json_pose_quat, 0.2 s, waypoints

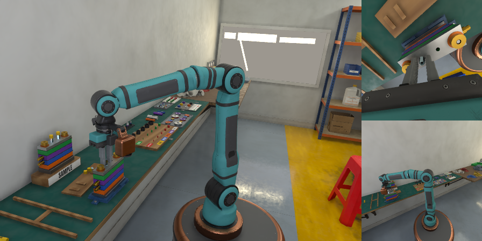R 600 246 940, 0 0 -100, -67 -75 0, 18. Base. Camera 435 1218 1442, -11 -94 -32, -99 9 6
{"arm": {"position": [0.600, 0.246, 0.940], "rotation": [0.001, -0.934, 0.356, -0.002], "gripper": 0.018}, "base": [0.000, 0.000, 0.000]}

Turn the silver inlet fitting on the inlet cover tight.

{"arm": {"position": [0.600, 0.246, 0.939], "rotation": [0.001, -0.987, 0.160, -0.002]}}
